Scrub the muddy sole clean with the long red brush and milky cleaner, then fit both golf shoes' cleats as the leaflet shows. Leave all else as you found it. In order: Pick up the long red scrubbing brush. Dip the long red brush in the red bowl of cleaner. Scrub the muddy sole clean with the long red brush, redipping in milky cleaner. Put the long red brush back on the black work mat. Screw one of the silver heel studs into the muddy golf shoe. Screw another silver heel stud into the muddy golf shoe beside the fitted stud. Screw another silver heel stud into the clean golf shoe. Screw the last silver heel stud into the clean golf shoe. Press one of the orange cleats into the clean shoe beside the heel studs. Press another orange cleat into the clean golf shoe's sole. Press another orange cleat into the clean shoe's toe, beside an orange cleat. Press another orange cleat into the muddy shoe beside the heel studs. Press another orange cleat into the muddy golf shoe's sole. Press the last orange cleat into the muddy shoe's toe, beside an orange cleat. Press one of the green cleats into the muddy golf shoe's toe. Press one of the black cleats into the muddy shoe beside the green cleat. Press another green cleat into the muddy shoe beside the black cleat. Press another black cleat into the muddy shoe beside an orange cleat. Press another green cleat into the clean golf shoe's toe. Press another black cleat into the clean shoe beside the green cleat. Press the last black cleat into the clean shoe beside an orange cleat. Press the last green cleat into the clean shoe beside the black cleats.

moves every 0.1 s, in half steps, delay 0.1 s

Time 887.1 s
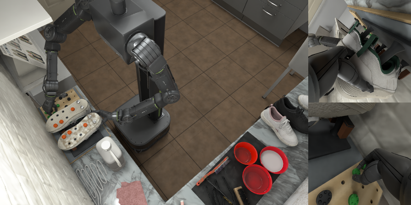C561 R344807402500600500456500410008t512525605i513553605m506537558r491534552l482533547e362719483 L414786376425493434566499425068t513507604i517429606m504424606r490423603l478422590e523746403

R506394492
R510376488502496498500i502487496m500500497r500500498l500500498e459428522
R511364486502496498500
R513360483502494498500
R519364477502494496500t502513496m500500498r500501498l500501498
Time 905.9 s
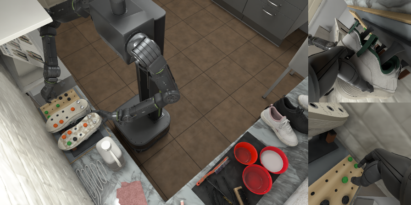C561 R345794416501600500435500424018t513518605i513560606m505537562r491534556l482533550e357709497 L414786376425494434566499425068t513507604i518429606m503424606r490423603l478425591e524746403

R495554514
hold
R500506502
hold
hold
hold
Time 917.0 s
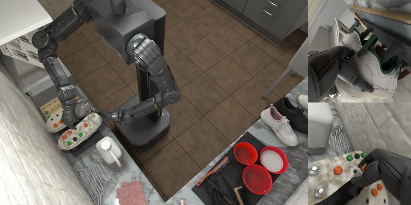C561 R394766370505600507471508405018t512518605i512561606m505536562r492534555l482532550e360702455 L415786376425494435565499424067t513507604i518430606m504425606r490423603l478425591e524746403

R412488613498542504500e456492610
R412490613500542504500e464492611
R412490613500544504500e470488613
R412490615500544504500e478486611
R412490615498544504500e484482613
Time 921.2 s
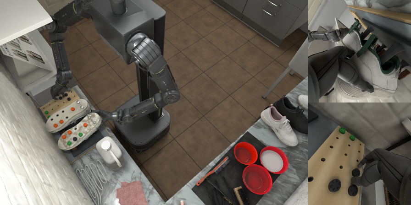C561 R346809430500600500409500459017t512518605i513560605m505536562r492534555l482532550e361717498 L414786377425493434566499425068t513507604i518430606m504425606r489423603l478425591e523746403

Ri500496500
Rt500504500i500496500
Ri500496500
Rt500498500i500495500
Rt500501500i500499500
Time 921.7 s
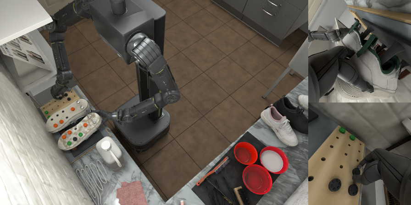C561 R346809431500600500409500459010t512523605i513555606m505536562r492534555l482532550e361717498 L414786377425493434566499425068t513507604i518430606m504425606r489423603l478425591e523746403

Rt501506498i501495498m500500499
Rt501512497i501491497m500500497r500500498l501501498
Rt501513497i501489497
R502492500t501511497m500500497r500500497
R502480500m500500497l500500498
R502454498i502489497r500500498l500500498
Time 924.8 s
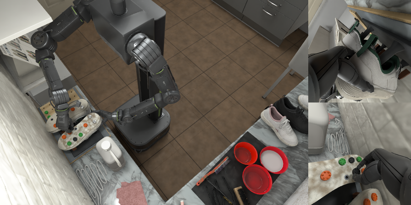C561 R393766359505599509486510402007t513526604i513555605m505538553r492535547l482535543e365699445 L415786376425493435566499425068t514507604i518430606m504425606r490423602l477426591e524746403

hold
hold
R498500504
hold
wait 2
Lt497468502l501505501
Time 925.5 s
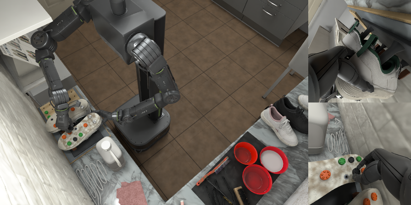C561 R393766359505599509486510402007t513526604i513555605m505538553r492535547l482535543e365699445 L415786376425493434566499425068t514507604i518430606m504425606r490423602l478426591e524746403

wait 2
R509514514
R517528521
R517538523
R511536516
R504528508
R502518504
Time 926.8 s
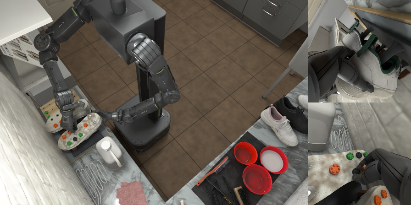C561 R395774362505600508486509401007t513526604i513554605m505538553r492535547l482535543e366704447 L415786376425493435566499425068t514507604i518430606m504425606r490423602l478426591e524746403

hold
Rt500505499i501494499
R500498502t500501500i500501500
R500496502t500499500
Rt500499500i500502500
Rt500498500i500502500
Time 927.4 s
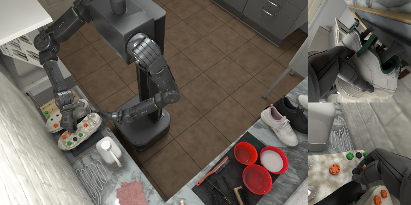C561 R395773362505600508486509401010t512524604i513556606m505538553r492535547l482535543e366704447 L415786376425493435566499425068t514507604i518430606m504425606r490423602l478426591e524746403

Rt500497500i500503500
R500490502t500495500i500504500m500499504r500499503l500499503
R500474500i500503500m500499506
R500468510m500499507r500499506l501498505
R503472530t500498500m500500505l500500503e479482519
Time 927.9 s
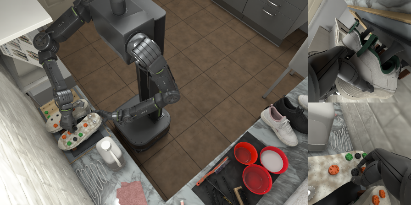C561 R395770362505600508486509401016t512519604i513561606m505536558r492534550l482534546e365702447 L415786376425493434566499425068t514507604i518430606m504425606r490423602l478426591e524746403

R506488540m500500504 Lt496468502r499505501
R503502532r500500502l500500501
R503512518r500500502l500500501
R502518508
R502522506l500500501 Lr500504500l499505501
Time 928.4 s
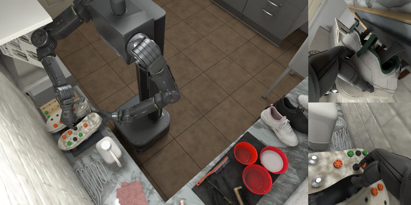C561 R395770367505600508486509401017t512518604i513561605m505536562r492534555l482534548e363702451 L415786376425494434566499425068t513507604i518430606m504425606r489423603l478426591e524746403

R502524508r500500501
R502526508i499501500l501499502
R502524508l501499501
hold
Ri500503501
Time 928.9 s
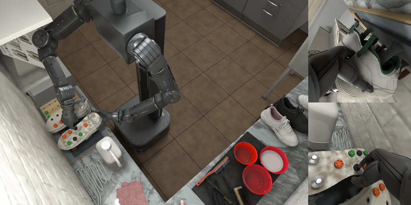C561 R395771367505600506486507401016t512518604i512559604m505536562r492534556l482533550e363703451 L415786377424493435565498424068t512507604i518430606m504424606r490423603l477425591e524746403

Ri500503502
hold
R502518508i500504502
R500500504i501505502
R490480504506502500500i501505502
R463470517504508500500
R429464535500516502500i500502501e466468545 Lt498476503i500513499m500510499r500503500l500504501
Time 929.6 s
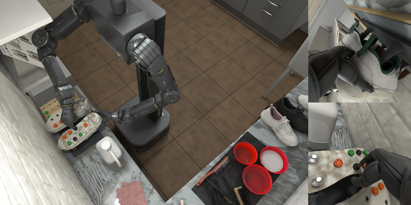C561 R393769368505600508484508402019t512518604i513563606m505536562r492534556l482533550e362702452 L415786376425494435566499425068t513507604i518430606m504425606r490423603l477425591e524747403

R406470556498520502500i499498499e459470568 Lt499492502i500504500m500503500r500501500l500501500
R392478564498522502500e459474578 Lt500501500i500499500m500499500r500499500l500499500
R388486568498524502500i500497499e465482581 Lt499501499i500499500m500499500r500498500l500498500
R388488566498524504500e469480583 Lt499501499i500498500m500498500r500498500l500498500
R388488566496524504500e475480579 Lt499501499i500498500m500498500r500497500l501500500
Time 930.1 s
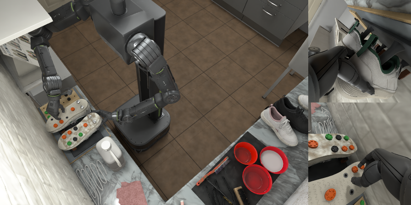C561 R372765380505600505468506405018t512518604i513561605m505536562r492534556l482533550e354697468 L414786376425494434566499425073t513510603i518427606m504422606r490421603l477423591e524746403

R388488566496524504500 L504500504t499505497i500493500m500493500r500493500l500495498
R390496564496526504500 L523502519t500514492i500483498m500483497r500485497l499489495
R392508562498526504500 L545504538t500515492i500478494m500484496r500484495l499483490
R406540552498524504500 L570506561t498509495i500483494m500487495l499488492
R423572539498520504500 L579506577t500502498i500492495
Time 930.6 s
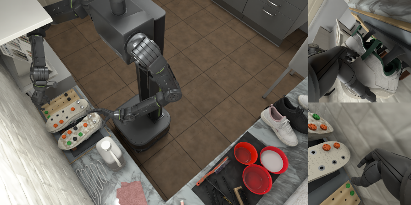C561 R348765393503600502452503413018t512518604i513561605m505536562r492534556l482533550e351695483 L420787382425494435566499425081t513525595i518407603m504405602r490404599l477409584e528744407

R445600524498516504500e516550497 L556504594500502502500t500498501i500496497r500498499
R458616514498514504500e521558479 L514502602t501497502i500496497
R466624507498512504500e527564469 L468502605500504502500t501497502i500497497
R470624505498512504500e533568465 L436500600t502496502i500497497
R476608505498510502500 L415496585502504502500t502497502i500497498
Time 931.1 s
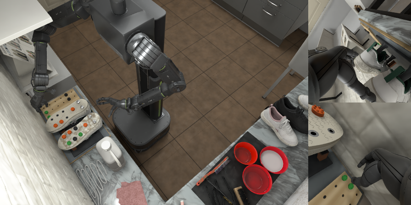C561 R338789396501600501443501418018t512518604i513560605m505536562r492534556l482533550e355707480 L422788402424493436565499424081t513521598i517406602m504403601r490402598l477409583e529743420

R482586505498508502500 L406494564502504502500i500497497
R492552502 L407492522t498499501
L413492479i500497497
R502508498 L422492455i500497497
L434492448
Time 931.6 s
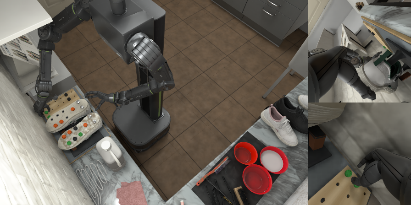C561 R335800397501600500440500420018t512518604i513560605m505536562r492534556l482533550e359713476 L403786406423493437563501423081t513519599i517406602m504402601r490402598l477408583e515748421

L450494458
L465494469
L481496483l499497498
Li501497497
Ll499497498
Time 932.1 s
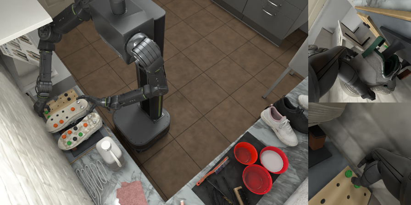C561 R335800397500600500440500420018t512518604i513560605m505536562r492534556l482533550e359714476 L395786400423493437563501422081t512519599i517406602m504402601r490402598l477406582e509750416

hold
Lt500496502i500503502m500502502r500503502l500507505
Lt500491504i500513503m500508504r500509504l501512508
Lt500486505i500516503m500512504r500513504l501514508
Lt500488504i500511502m500513503r500512503l500510505
Lt500491502i500506500m500511501r500510501l500508504
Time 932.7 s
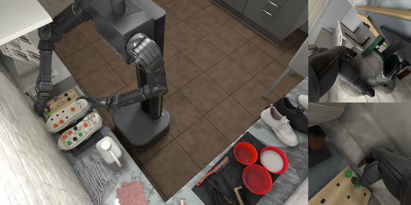C561 R335800397500600500440500420018t512518604i513560605m505536562r492534556l482533550e359714476 L395786400423493437563501422081t513509603i518419605m504411604r490412602l477417589e509750416

Lt500507498i500505500m500511501r500511500l500502501
Lm500510500r500510500l500505502
Lt500504499i500501500m499500500r500499500l500503501
Lt500485503i500505501m500499500r500501500l500503501
Lt501467504i500512500m500501500
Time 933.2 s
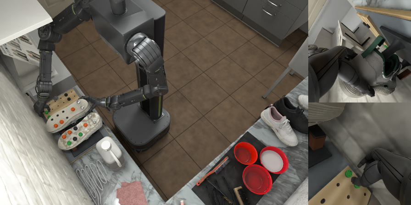C561 R335800397500600500440500420018t512518604i513560605m505536562r492534556l482533550e359714476 L395786400423493437563501422077t513513602i518425605m503422605r489421602l477424591e509750416

Lt501463502i500517499m500508500r500505500
Lt501468501i499518499m500509500r500506500l500503501
Lt500464501i499523497m500514498l501506502
Lr501507500
hold
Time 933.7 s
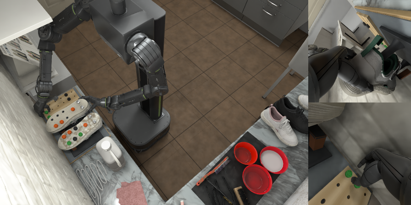C561 R335800397500600500440500420018t512518604i513560605m505536562r492534556l482533550e359714476 L395786400423493437563500423069t513506604i517426606m503422605r489422602l476424591e509750417

Li500521497m500512499l501503501
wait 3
R504498498
Lt498463501
hold
R502498500
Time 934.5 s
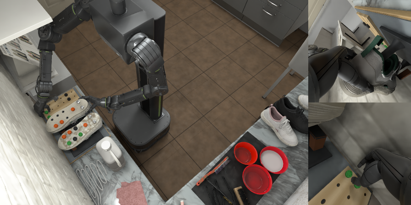C561 R336800396500600500440500420018t512518604i513560605m505536562r492534556l482533550e359714476 L395786400423493437563501423069t513507604i518427605m503423605r490422602l477424592e509750416

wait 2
R504514498t501502500i500497500
R506532496t501507499i501493499m500500499r500500499l500500499
R506542496t501501500i500498500m500500501r500500499l500500501
R506540498i500501500r500501500l500500501
R504530500i499503500m500500501r500500501l500500501 Lt497463501
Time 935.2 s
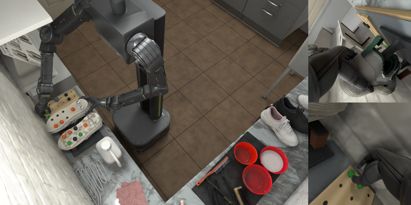C561 R336806396501600500440500420012t513522604i513556605m505536562r492534555l482533550e362717473 L395786400423493437563501423069t513507604i518427605m503423605r490422602l477424592e509750416

R502520500t499499500
hold
R502502500
hold
hold
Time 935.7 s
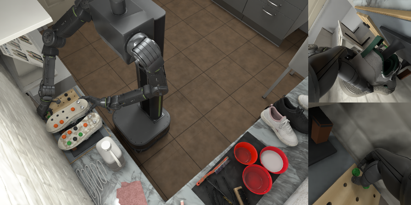C561 R336809396500600500440500420015t512520604i513559605m505536563r492534556l482533551e364719472 L395786400423493437563501422069t513507604i518427605m503423605r490422602l477424592e509750416

hold
Rt500504500i500496500
R502500500
Rt500504500i500496500
Rt500504500i500496500
Ri500496500 Lt497464501m501511499
Rt501500500i500499500r500500499
Rt501504498i501494498m500500499l500500499
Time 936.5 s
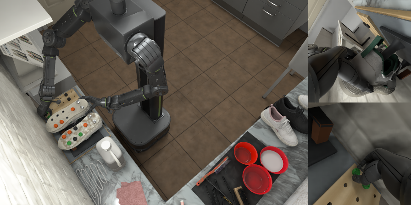C561 R336809395500600500440500420009t512524605i513555606m505536563r492534556l482533551e364719472 L395786400423493437563501422069t513507604i518427605m504423605r490422602l477424591e509750416

Rt501509497i502490497m500500497r500500497l500500498
R502494502t501511497i502489497l501500498
R502482502t500511497m500500497l501500498
R502460500t501511497i501490497m500500497r500500498l501500498
R506434496500496500500r500500498e469458521
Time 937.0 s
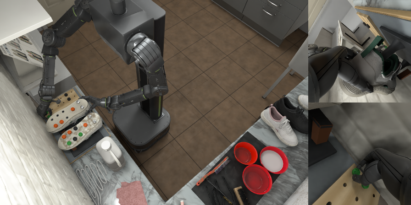C561 R336807396500600500440500420007t512525604i513554605m506536559r492534553l483533548e362718473 L395786400423493437563501422069t512507604i518427605m504423605r490422602l477424591e509750416

R510410494500494500500m500500497r500500498l500500498
R512392492502490498500
R514380489502490498500m500500497r500500498l500500498
R516376487502488498500
R518374487502488498500e469424517
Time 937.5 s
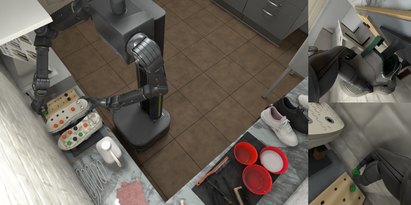C561 R338785394500600500444500417007t512525604i513554605m506536555r492533550l482533545e355705479 L395786400423493437563501422069t512507604i518427605m504423605r490422602l477424591e509751416

R519376485502486496500m500501498r500501498l500501498e472424513
R529388475502482496500e480434499
R545416460502476494500e489452478 Lt498465501
R562450442502470494500e498470452
R577484427504464494500r499501499l500501499
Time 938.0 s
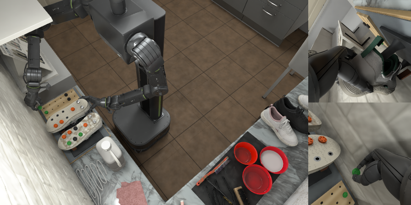C561 R345765387503600501457502410008t512525604i513554605m506537553r492534548l482534543e351693478 L395786400423493437563501422069t512507604i518427605m504423605r490422602l477424591e509750416

R579506425504464494500
R570514433502470496500
R552512452500478496500
Rr500501499
hold
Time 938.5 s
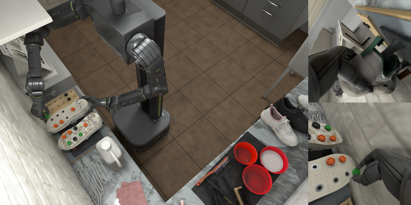C561 R358766375506600504476505403008t512525604i513554605m506537553r491535547l482535543e354694465 L395786400423493437563501422069t512507604i518427605m504423605r490422602l477424591e509751416

hold
hold
R506516504500500502500
R508534506 Lm500511499r500507501
R510542506 Lt499466501
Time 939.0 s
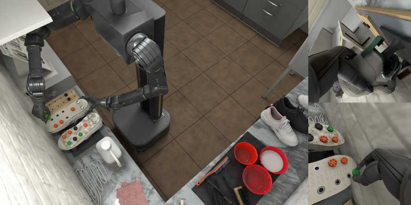C561 R358769375505600504477505403008t512525604i513554605m506537553r491536547l482535543e354696465 L395786400423493437563501422069t512507604i518427605m504423605r490422602l477424591e509751416

R506536504
R504526504 Lr500505500
R502516502
hold
hold
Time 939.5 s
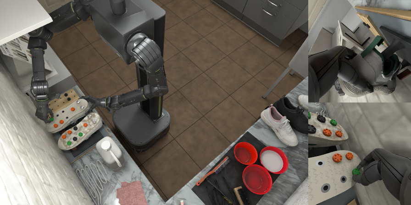C561 R359774376505600504477505403008t513525604i513553605m506537553r491536547l482535543e355699465 L395786400423493437563501422069t513507604i518427605m504423605r489422602l477424591e509751416

hold
Rt501505499i501495499
R502498500t501500500i500499500
Rt500499500i500501500
Rt500498500i500502500
Rt500498500i500502500
R502496502t500497500i500503500
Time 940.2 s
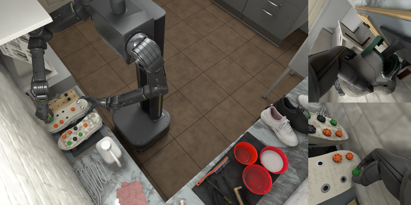C561 R359774375505600504477505403012t513522604i513556605m506537553r491536547l482535543e355699465 L395786400423493437563501422069t513507604i518427605m504423605r489422602l477424591e509751416

R502482500t500497500i500503500
R502468504i500504500m500499504r500500503l500499503e492478502
R505468520t500498500m500500505r500499503 Lt498467502r501506500l500502501
R507478538m500500506r500498506l500498505
R509496538m500500505r500499503l500499502
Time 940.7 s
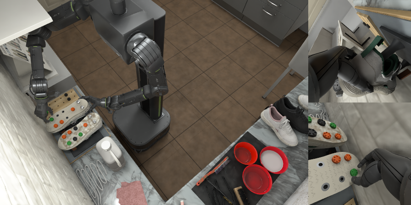C561 R359770378505600504477505403017t512519604i513560605m506537558r491535550l482534546e354696468 L395786400423493437563501422070t513507604i518427605m504423605r489422602l477424591e509750416

R507508524502502500500m500500504
R504518510m500500503r500500502l501500501
R504522504
R504524504
R506530506r500500502l500500501
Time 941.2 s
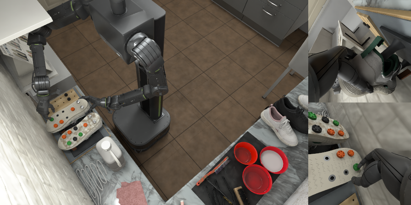C561 R360772381505600504476505403016t512519604i513559605m506537562r492534553l482533548e353697470 L395786400423493437563500422070t511508604i518428605m504423605r490422602l477424591e509750416

R504528506i500502501l500500501
Ri500503501l500500501
Ri500504502r500500501l500500501 Lt503467503i499519498m499511500l499503501
Ri500505502
Lt505467503i499518498
Ri500506502l501500501
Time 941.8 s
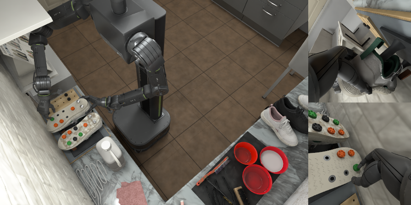C561 R360773381504600502475503403016t512519604i512558604m506537562r492534555l482533549e354698470 L396786400422493437563500422070t509508604i518428605m504423606r490422602l477423591e509750416

R504510502i501507502 Lt506467503
R502488500
R501470520504504500500i501507502 Lt506467503m499510499l499503501
R500458554502516502500i500506501
R502456594500526504500i500500499e481480593
R505462622498534504500i499496499e486484613
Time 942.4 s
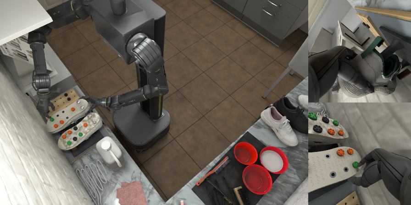C561 R360768386504600504471505404020t512519604i513565607m506537562r492534556l482533550e351696478 L395786399423493437563500422069t515508604i517428605m503424606r489423602l476425592e509750416

R505474632498538504500
R507486634498540504500 Lt498467502i500519498l500501500
R507512624498538504500
R508546608500532504500
R509582588500524502500 L502500500t496467502m501510499
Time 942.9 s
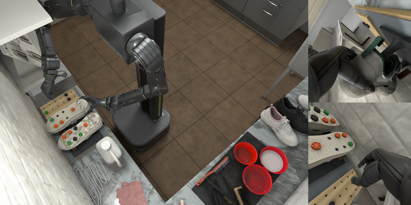C561 R360766413502600500446501416018t512519604i512561606m506537562r492534556l482533550e353696502 L395786400423493437564500423069t516507604i517428606m503424606r490423602l477425592e509750417

R509608570500520502500e523546531
R506620556500516502500
R506624548500512502500 Lt495468502l500501500
R502616540500508502500
R497598532
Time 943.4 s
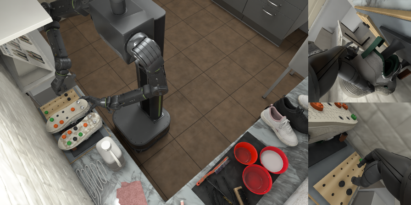C561 R361789426501600500436501424018t512519604i512561606m506537562r492534556l482533550e358707506 L395786400423493437563501423069t515508604i518429606m503424606r490423602l477425592e509750416

R495570522
R496538512
Lt495467502
hold
hold
